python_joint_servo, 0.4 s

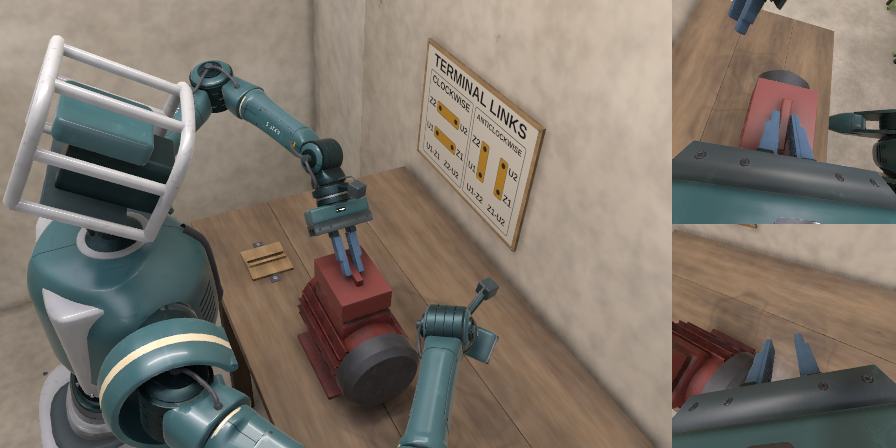R joints 83 60 -81 111 -104 57 18, 531 -193 205, 50 35 -79, 58 -81 0, 29. L joints 106 41 -103 114 -61 45 -28, 407 7 250, 0 -66 -75, -100 0 0, 14. Torso joints 355. Base. Camera 37 -758 1074, 31 70 -65, 92 -40 0
right.servo_j([1.441, 1.043, -1.416, 1.940, -1.817, 1.001, 0.322])
right.gripper.move(0.029)
left.servo_j([1.856, 0.723, -1.792, 1.982, -1.069, 0.790, -0.490])
left.gripper.move(0.014)
torso.move(0.355)
base.move(0.000, 0.000, 0.000)

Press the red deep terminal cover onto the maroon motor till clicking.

left.servo_j([1.839, 0.722, -1.803, 1.985, -1.087, 0.772, -0.494])
left.gripper.move(0.000)
